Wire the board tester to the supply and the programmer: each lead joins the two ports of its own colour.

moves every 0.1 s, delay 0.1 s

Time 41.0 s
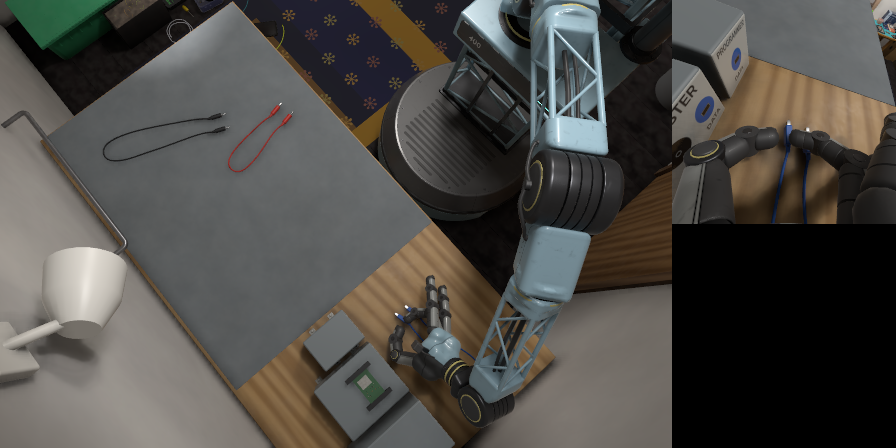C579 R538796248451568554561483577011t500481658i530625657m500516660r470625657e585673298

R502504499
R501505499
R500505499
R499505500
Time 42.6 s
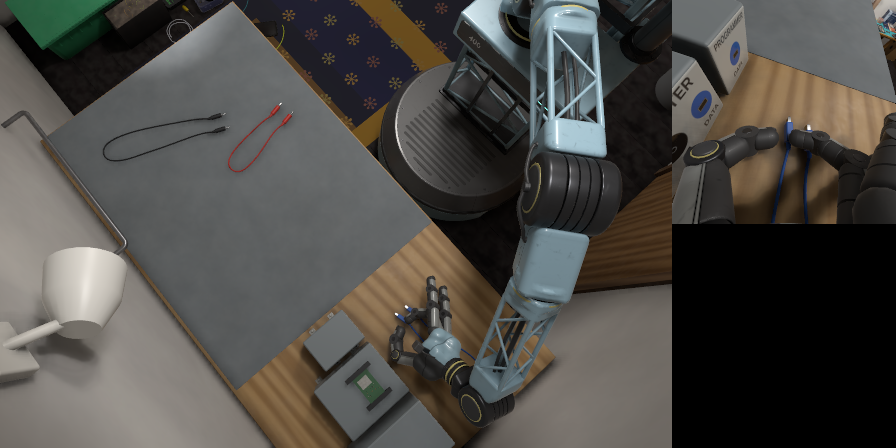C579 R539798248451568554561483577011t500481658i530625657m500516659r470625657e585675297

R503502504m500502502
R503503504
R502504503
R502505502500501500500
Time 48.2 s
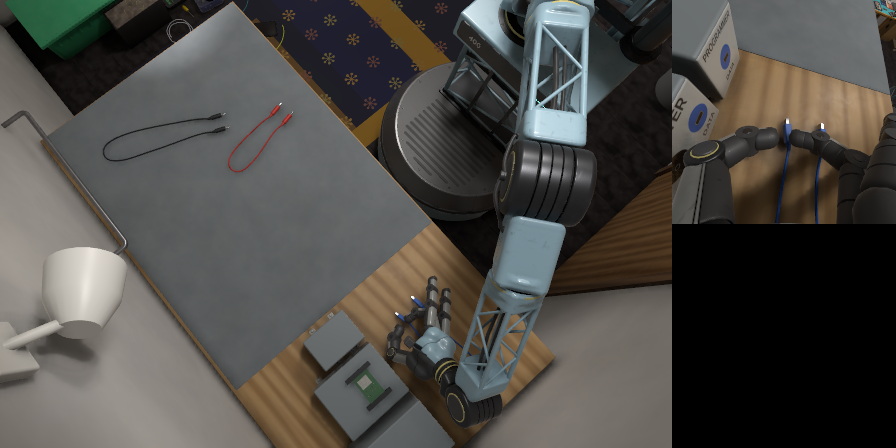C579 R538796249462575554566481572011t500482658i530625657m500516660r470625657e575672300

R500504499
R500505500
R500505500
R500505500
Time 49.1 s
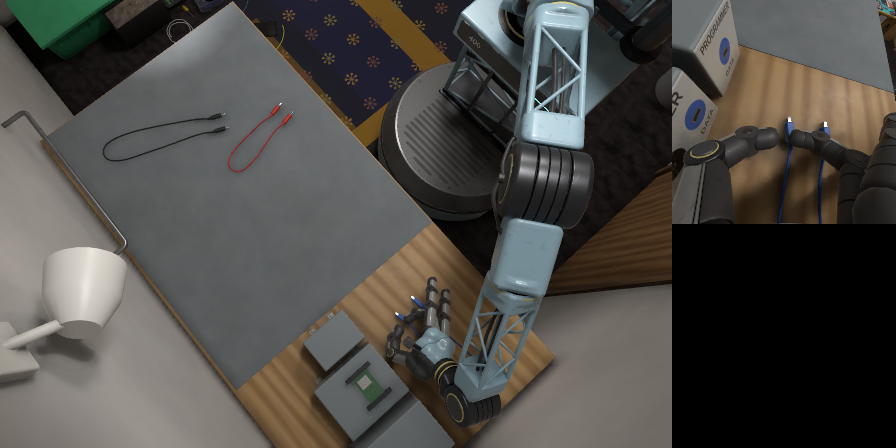C579 R539798249462575554566481572011t500482658i530625657m500516660r470625657e575673300

hold
Rm500500501
R501500502
R502501504
R503502505
R503502504
R503503504m500502502
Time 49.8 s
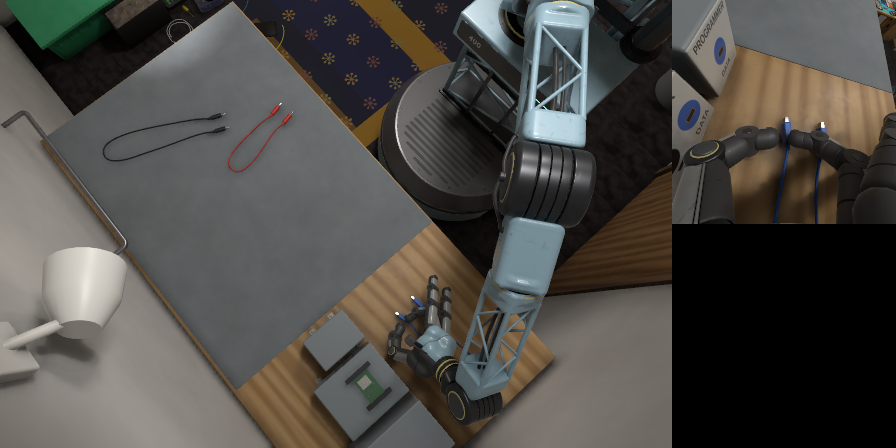C579 R539798250462575554566481572010t500482658i530625657m500515659r470625657e575672300

R503503504m500503502
R502504503
R501505502
R501505502m500500501
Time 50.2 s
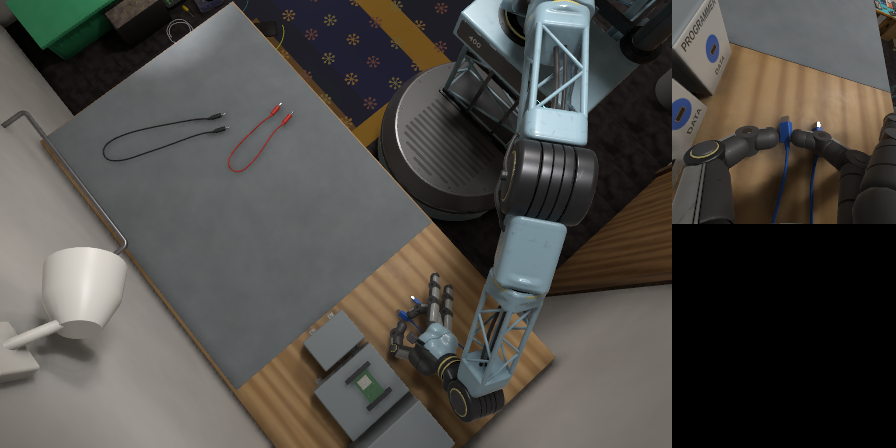C579 R540799251462575554566481573013t500481658i530625657m500518661r470625657e576671300

R502503503m500499500
R502502503m500499499
R501502502
R500502501m500499499
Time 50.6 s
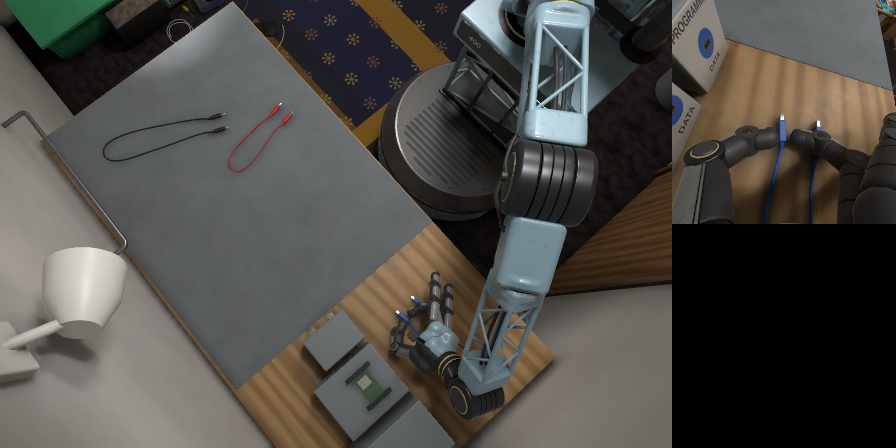C579 R541800252462575554566481572013t500481658i530625657m500518661r470625657e576672300

R500502500
hold
hold
R500497500
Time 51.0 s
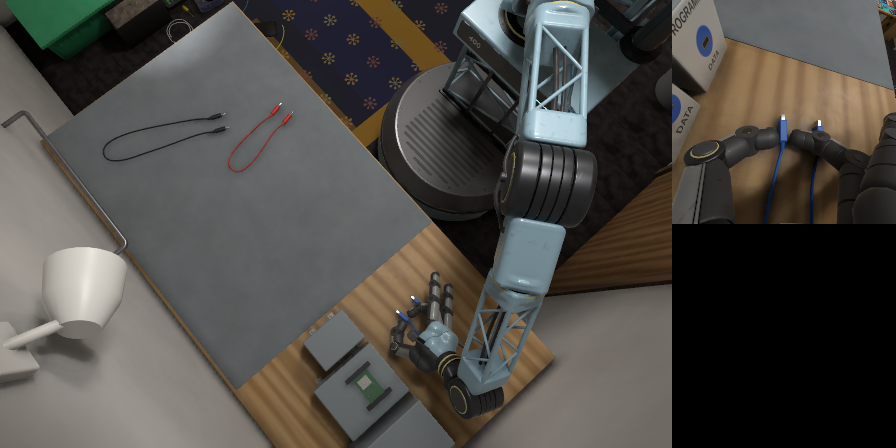C579 R541801252462575554566481572012t500482658i530625657m500517660r470625657e576672300

R499494499
R498490498
R497490497
R495493495
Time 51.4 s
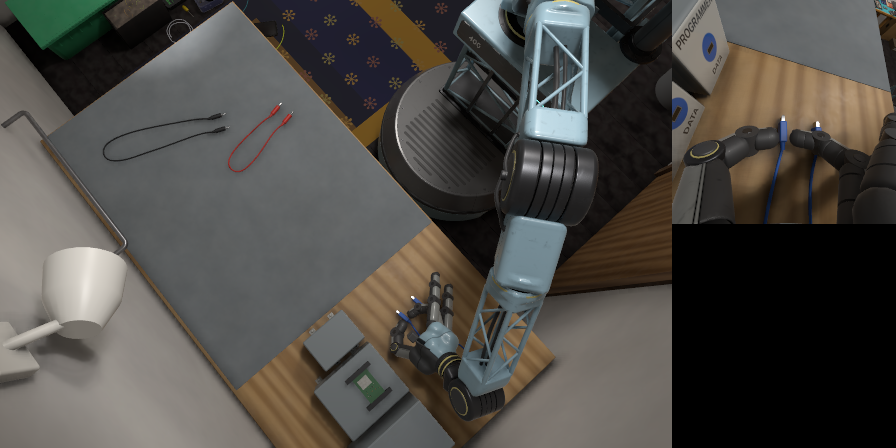C579 R541798251462575554566481572012t500482658i530625657m500517660r470625657e576671301

R495496494
R496499495
R498500497
hold
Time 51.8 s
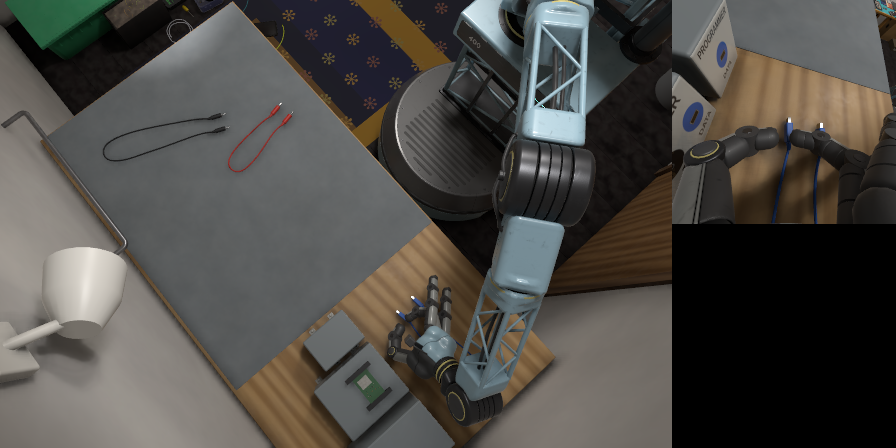C579 R539797249462575554566481572012t500482658i530625657m500517660r470625657e575671301

hold
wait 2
R499501500
R499502500
R499503500
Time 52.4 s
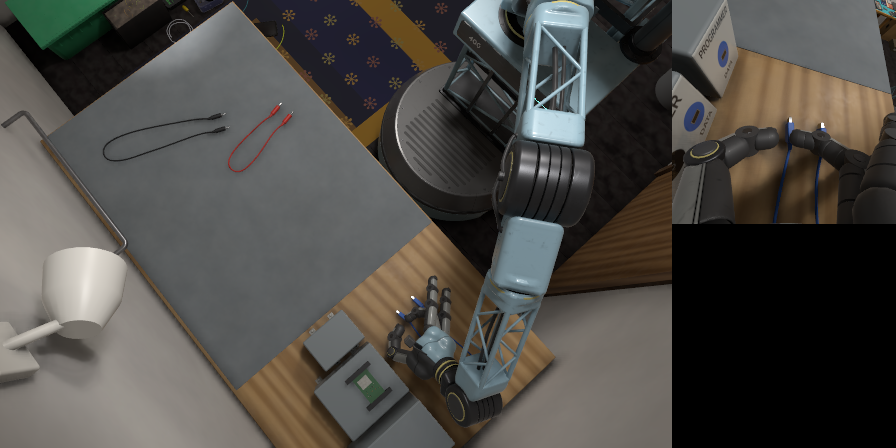C579 R539797249462575554566481572012t500482658i530625657m500517660r470625657e575672300

R499503500
R500503500
R500504500
R500500500
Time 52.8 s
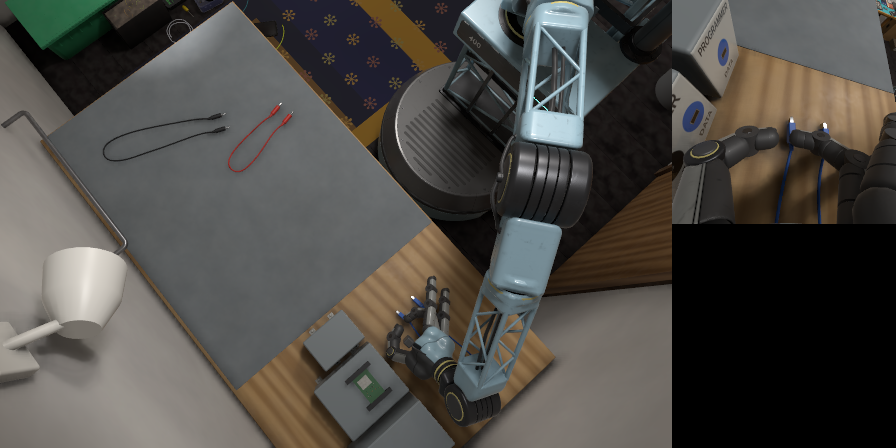C579 R538798249462575554566481572012t500482658i530625657m500517659r470625657e575673300

hold
hold
Rm500500501
hold
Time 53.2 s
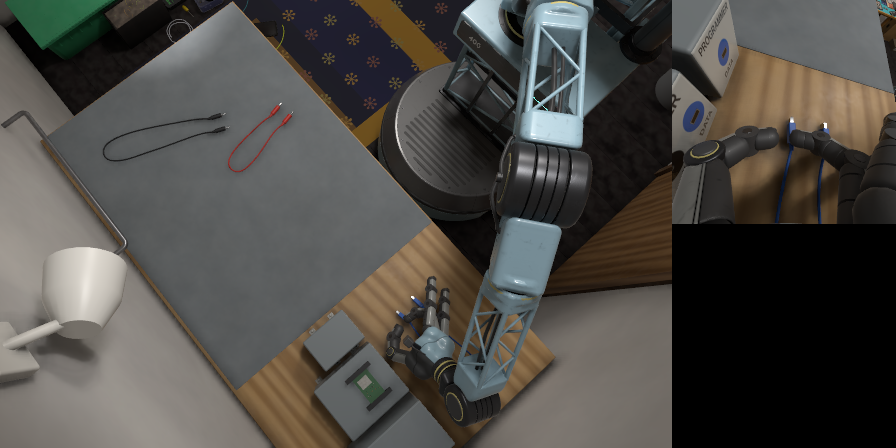C579 R538798249462575554566481572012t500482658i530625657m500517660r470625657e575673300

hold
R501500501
R502501503
R503501504
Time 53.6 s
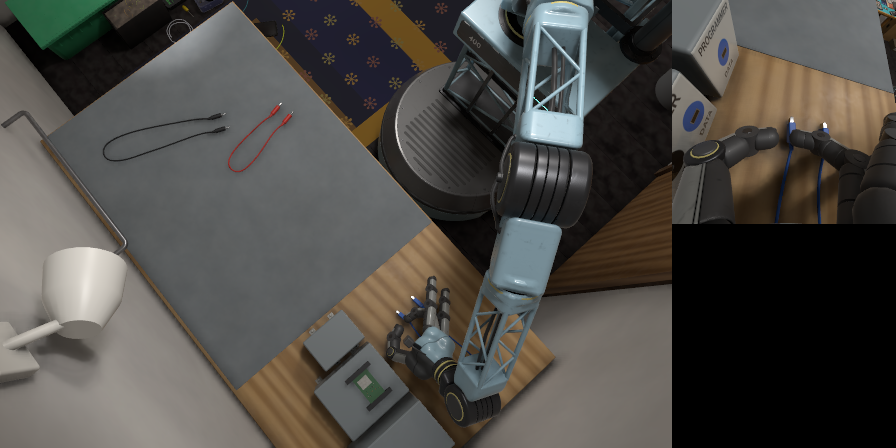C579 R539798249462575554566481572012t500482658i530625657m500517660r470625657e575673300

R503502504m500500501
R503502503
Rm500501502
Rm500502502
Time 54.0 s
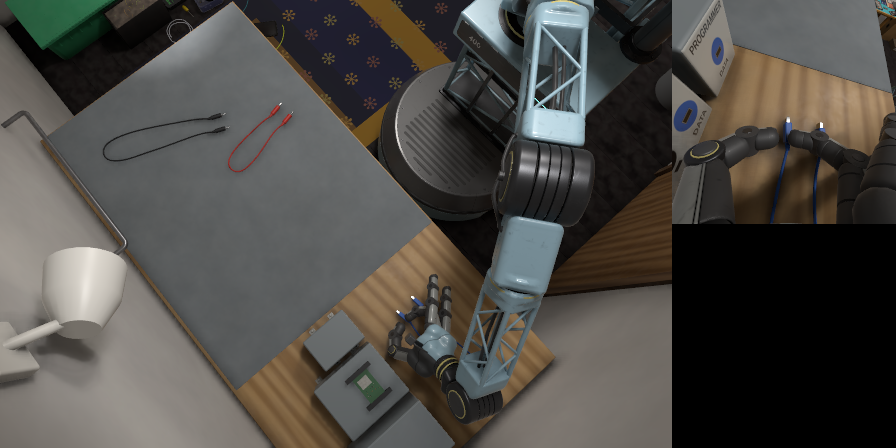C579 R540798250462575554566481572010t500482658i530625657m500515659r470625657e575672300

Rm500503502
R500502501m500503503
Rm500504503
R501502502
R502502502m500504503
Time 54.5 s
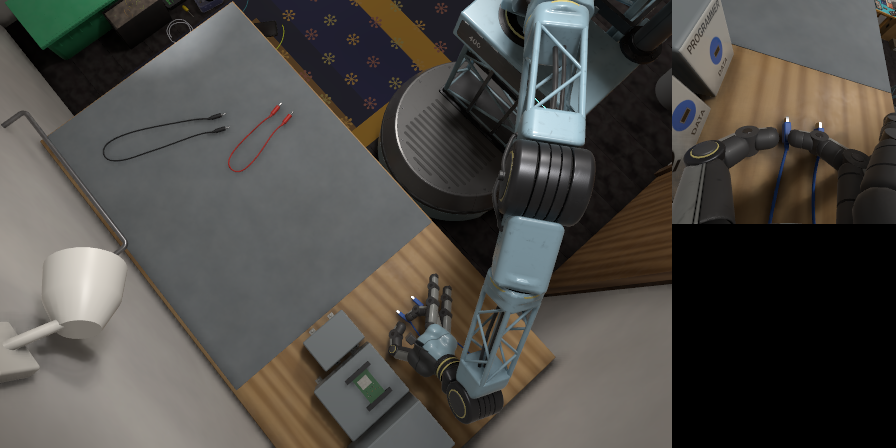C579 R540798250462575554566481572010t500482658i530625657m500515659r470625657e575672301

R502503503m500504503
R502504503m500504503
R502504503
R501503503m500500501
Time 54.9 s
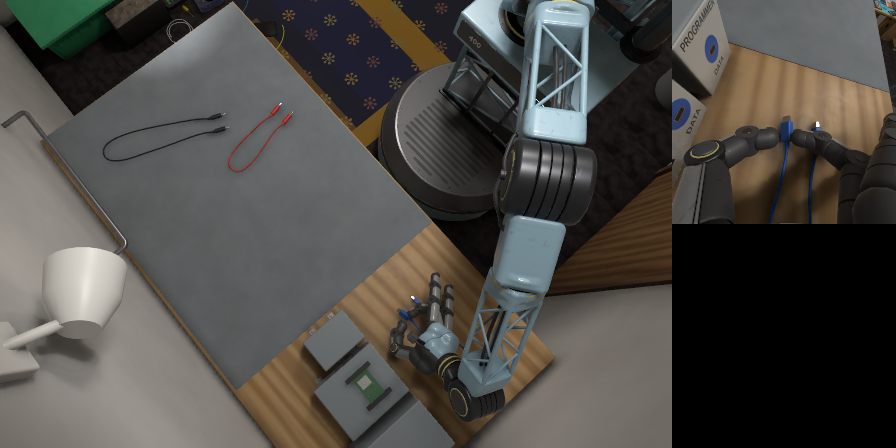C579 R541799251462575554566481572014t500482658i530625657m500519662r470625657e575671301

Rm500498499
R501500501m500497498
hold
hold
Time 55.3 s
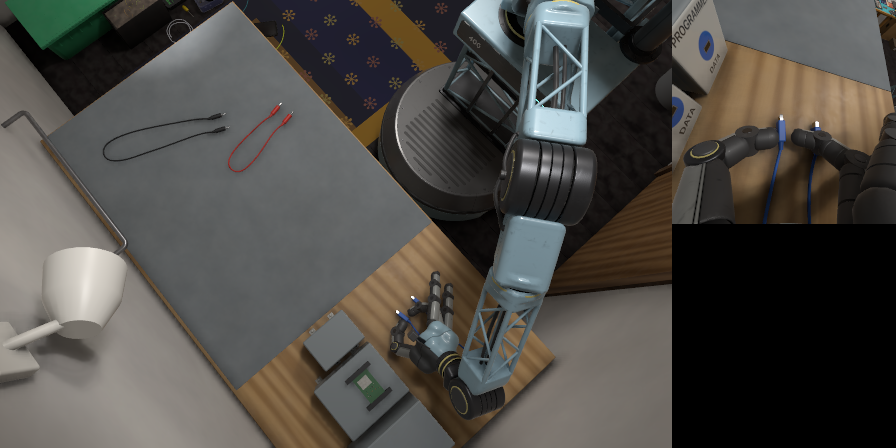C579 R541800252462575554566481572013t500481658i530625657m500518662r470625657e575671301

Rm500499499
hold
R500498501
R500492501
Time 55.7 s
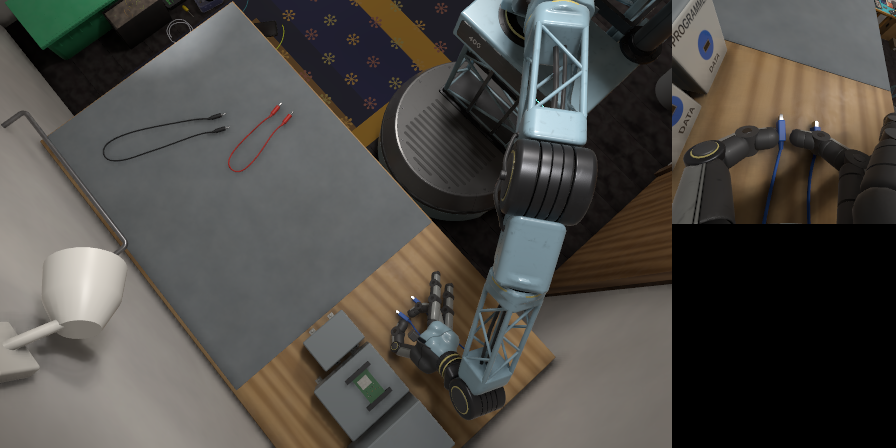C579 R541800252462575554566481572012t500481658i530625657m500517660r470625657e575671301

R502487503
R507485508499497500500
R513489513500495500500
R518494517500493500500
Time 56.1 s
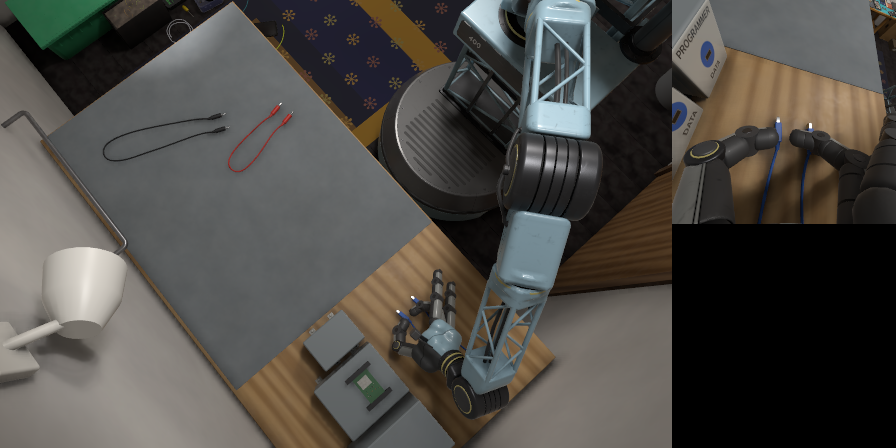C579 R542796253462575554565481573012t500481658i530625657m500517660r470625657e576666302

R517499517500494500500
R514501515500496500500
R509502511500498500500
R505503505
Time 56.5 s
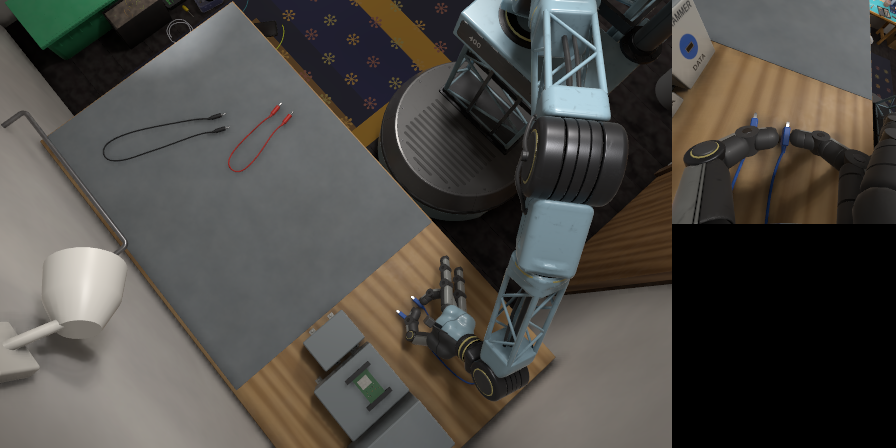C579 R549794260457575550559482579012t500481658i530625657m500517660r470625657e579658305

R502503503
R501502501
hold
hold
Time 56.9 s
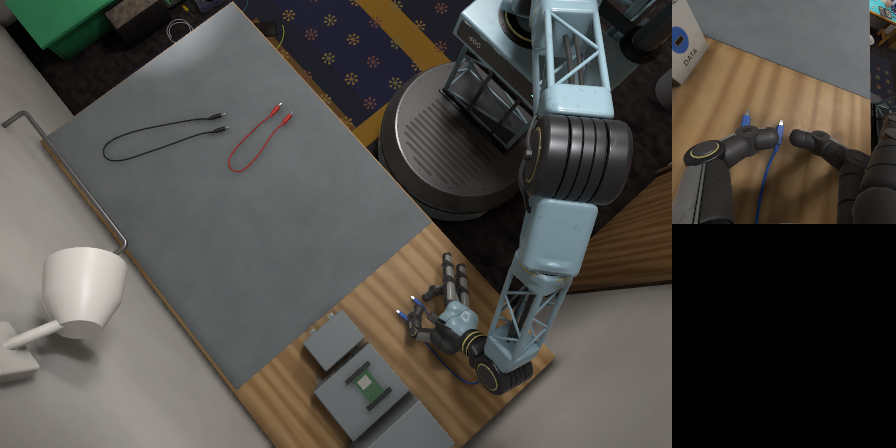C579 R550795261457575550559482579012t500481658i530625657m500517660r470625657e580658305

R499501500501502500500
R498503500501504500500
R498505501
R499504502
